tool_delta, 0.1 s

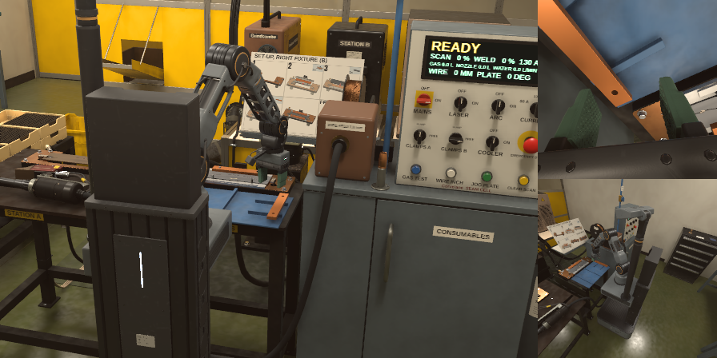R 28 782 1929, 0 100 1, -83 0 56, 62. Base. Camera 870, 1 37 93, 100 -2 0

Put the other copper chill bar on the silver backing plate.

R524465499500501471500 B500500500
